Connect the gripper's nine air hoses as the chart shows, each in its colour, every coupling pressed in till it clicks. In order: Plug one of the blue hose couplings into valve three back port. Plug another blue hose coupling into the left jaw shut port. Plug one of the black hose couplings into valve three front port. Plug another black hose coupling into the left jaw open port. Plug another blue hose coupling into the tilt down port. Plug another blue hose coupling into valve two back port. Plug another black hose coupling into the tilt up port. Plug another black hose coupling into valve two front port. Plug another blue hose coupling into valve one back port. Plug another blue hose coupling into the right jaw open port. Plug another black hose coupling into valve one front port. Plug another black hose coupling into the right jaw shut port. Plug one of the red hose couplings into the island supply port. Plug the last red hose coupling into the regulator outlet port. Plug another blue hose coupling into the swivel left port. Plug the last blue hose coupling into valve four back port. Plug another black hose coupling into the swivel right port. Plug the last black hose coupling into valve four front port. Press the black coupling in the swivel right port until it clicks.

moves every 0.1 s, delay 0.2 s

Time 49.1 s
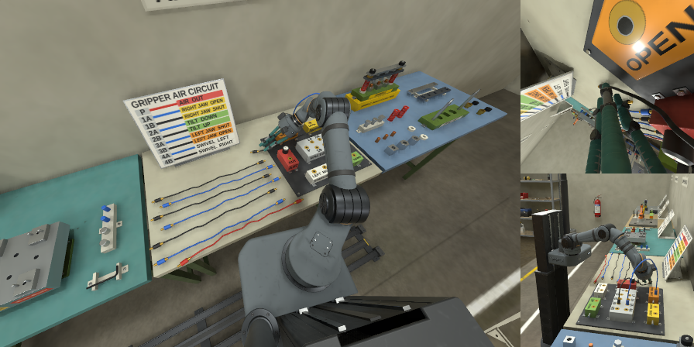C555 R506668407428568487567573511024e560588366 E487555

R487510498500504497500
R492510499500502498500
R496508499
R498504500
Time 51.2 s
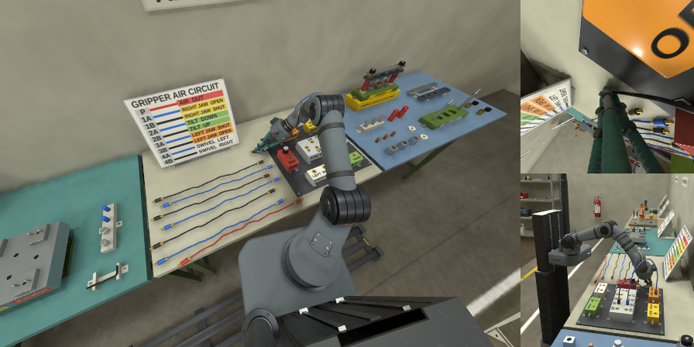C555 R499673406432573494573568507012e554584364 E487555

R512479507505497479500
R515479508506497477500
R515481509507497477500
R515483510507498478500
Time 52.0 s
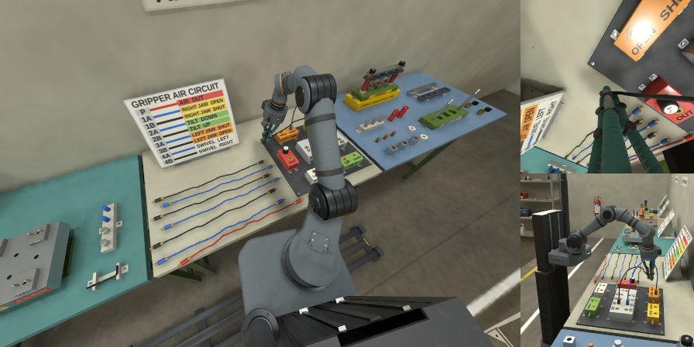C555 R510658412483598504597515521012e537566356 E487555

R516484519505496473500
R516484519505496473500
R516486519506497474500
R516488518506497474500
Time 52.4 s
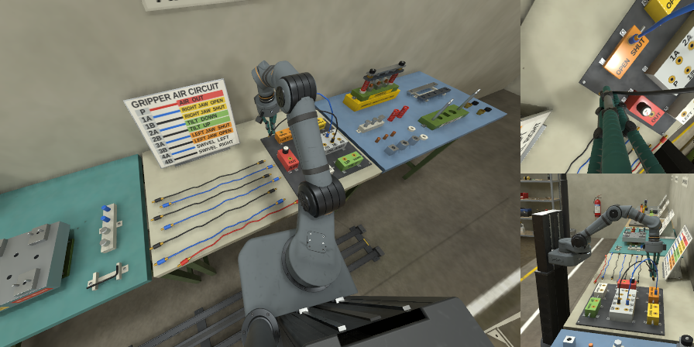C555 R518651420520597512594478525012e524567357 E487555

R516496516505497475500
R514505513505497478500
R512512509504497483500
R508513505503497488500
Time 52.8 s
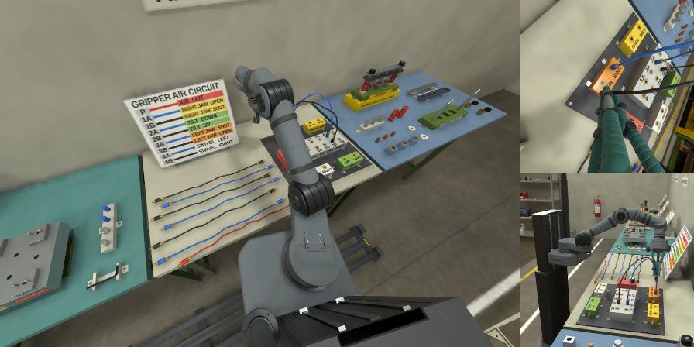C555 R525647427552583521578444526012e511573360 E487555

R504508502e497511503
R501503500500500498500
hold
hold
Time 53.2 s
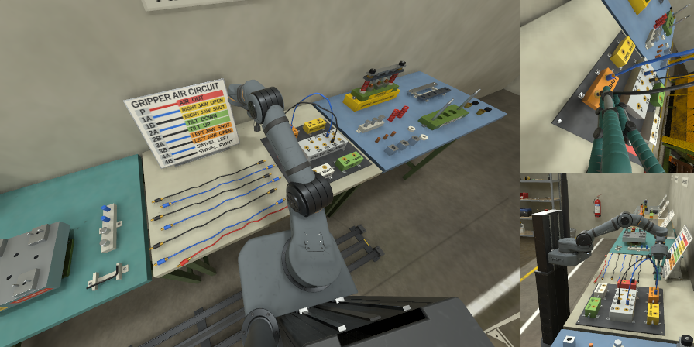C555 R528651430566571526566429526011e507579362 E487555

hold
hold
hold
R501502500499500502500
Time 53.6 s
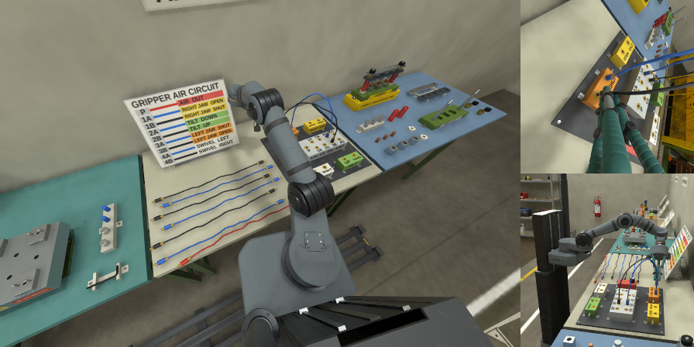C555 R529651430566570526566429526011e507580362 E487555

R502504499498500504500
R502505499
R501506499
R500507500
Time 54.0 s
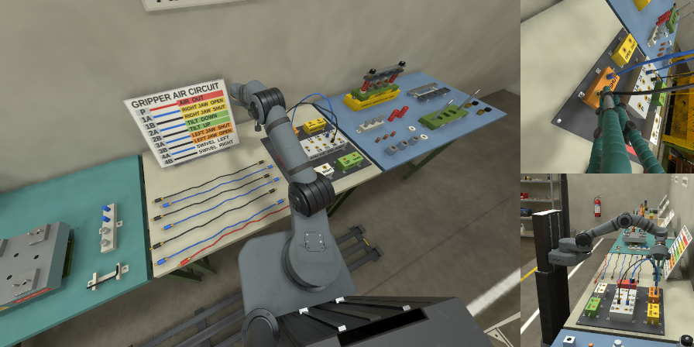C555 R529652430564573525567431527011e508579362 E487555

R500507500
R500507500
R500507500
R500507500
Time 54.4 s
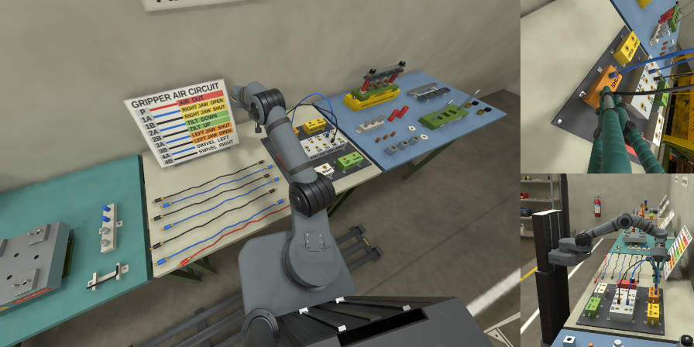C555 R529655430564573525568432527011e508580363 E487555

hold
hold
R501506500499500503500
R501509501499500504500
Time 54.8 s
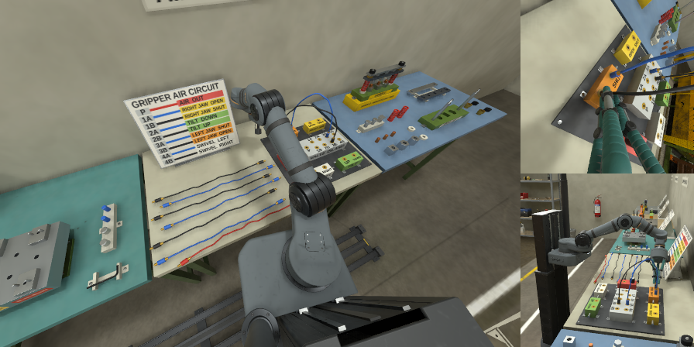C555 R529656430564573525568431527011e508581363 E487555

R501513501
R500515501499500502500
R500514501
hold
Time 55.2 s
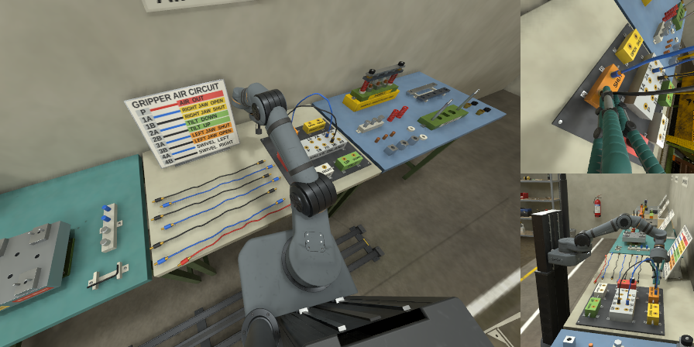C555 R529658430562574525569433526011e509581364 E487555

R499507500
R499503500498500501500
R499501500
R499500499
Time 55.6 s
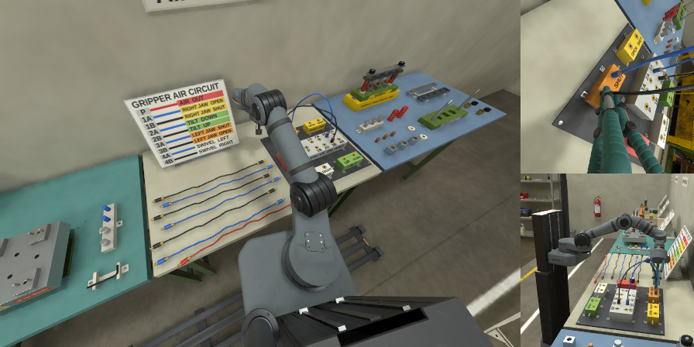C555 R529658430562574525569433527011e509581364 E487555

hold
hold
R499499499500500500500
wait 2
R499500500500500500513
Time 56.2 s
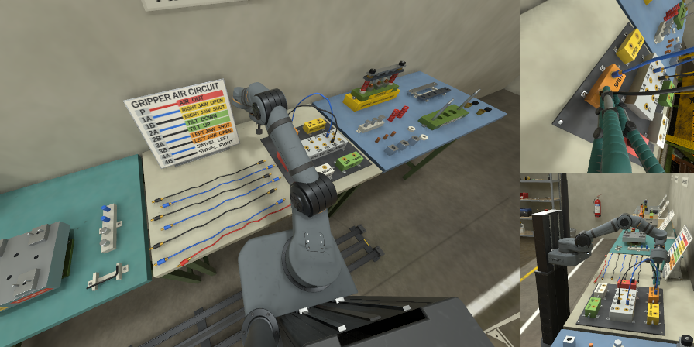C555 R529658429562575525570434527011e509581363 E487555

hold
hold
R500500500
hold
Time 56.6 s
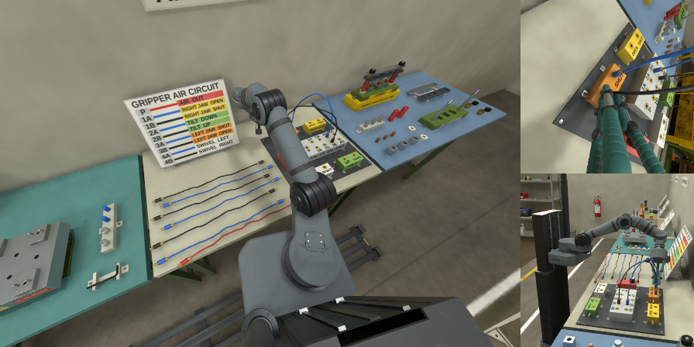C555 R529658430562575525570434527022e509581363 E487555

hold
R497496499499499500500
R492490496498498499500
R486484490497496498500
R482481482496494497500
